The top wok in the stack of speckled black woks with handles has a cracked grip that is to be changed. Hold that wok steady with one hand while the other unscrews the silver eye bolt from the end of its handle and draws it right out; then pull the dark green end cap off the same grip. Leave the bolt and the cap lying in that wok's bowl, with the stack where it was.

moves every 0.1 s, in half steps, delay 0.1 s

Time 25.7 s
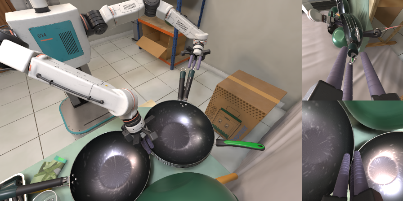C547 R496641310534590475505471404013e384548348 L557618420469534411514594532041e495557518

L496496501472530422500
L496496501472530422500
L496498501474528424500
L498496502474528424500
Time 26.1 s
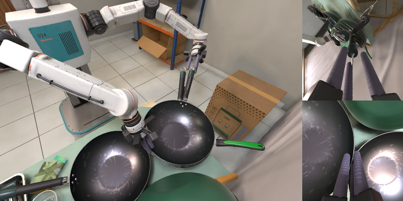C547 R496641310534590475505471404013e384548348 L557618420469534411569572504041e495561520

L498496502476528425500
L496496501476528425500
L496498501474530426500
L500500502474530426500
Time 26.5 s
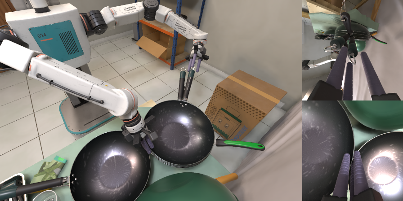C547 R496641310534590475505471404013e384548348 L556618420470535411595522476041e494564522

L500500500476528427500
L500498500480524436460
L500496500488514464500
hold
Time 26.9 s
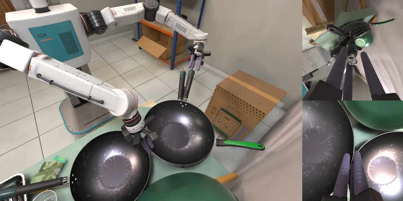C547 R496641310534590475505471404013e384548348 L557619420469535411586471459039e494565522

hold
hold
L496496501
L496496501502496509500
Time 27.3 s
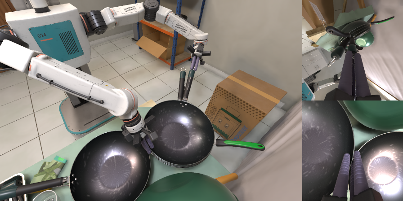C547 R496641310534590475505471404013e384548348 L557619420470535411586469458009e494565521

L496496501512486538500
L493498503520476564500
L493496503524472575500
L493496503524472575500
